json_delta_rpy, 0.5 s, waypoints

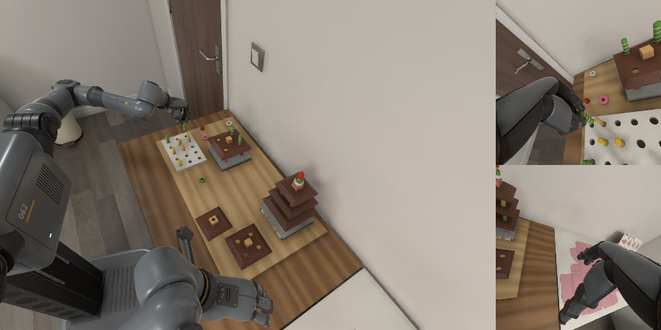R 561 -341 1094, 0 -1 -100, 96 -30 1, 96, tips 17 -13 122, 29 106 123, 6 107 125, -18 107 121. L 488 421 952, 1 2 -100, -74 -67 -2, 5, tips 17 -36 123, 25 -59 124, 6 -54 124, -13 -41 60. Base. Camera 530 -440 1664, 19 61 -77, 97 -24 5

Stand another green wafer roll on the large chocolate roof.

{"right": {"position": {"x": -0.2, "y": 0.2, "z": 0.1}}, "left": {"position": {"x": 95.7, "y": -58.4, "z": 24.5}, "rotation": {"roll": 0.2, "pitch": -0.1, "yaw": -4.4}, "grip": 0.01, "thumb": {"thumb_x": 0.8, "thumb_y": -4.2, "thumb_z": -1.2}, "index": {"index_x": 0.0, "index_y": 2.2, "index_z": -0.4}, "middle": {"middle_x": 0.0, "middle_y": 2.1, "middle_z": -0.9}, "ring": {"ring_x": 0.1, "ring_y": -0.1, "ring_z": -0.2}}}
